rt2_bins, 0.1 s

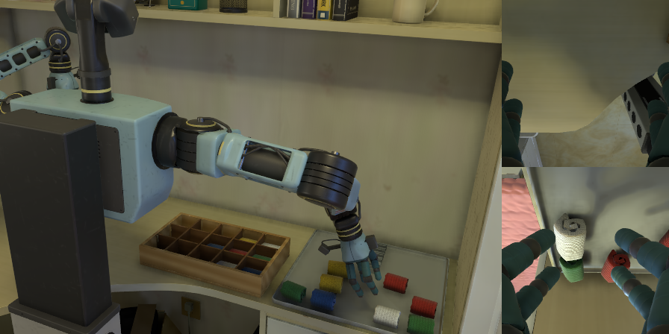R 305 -576 95, 2 -42 -91, 100 5 0, 47, tips 19 -32 131, 19 31 131, -19 31 131, -19 -31 131. L 310 340 394, 0 0 -100, 0 -100 0, 112, tips 19 66 131, 19 -66 131, -19 -66 131, -19 66 131. Base. Camera -772 -703 808, 86 36 -37, 40 -92 3

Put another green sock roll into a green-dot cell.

0 125 109 127 128 128 128 147 128 128 128 128 128 128 128 128 128 128 128 128 128 128 128 128 128 128 0 128 128 128 128 128 128 128 128 128 128 128 128 128 128 128
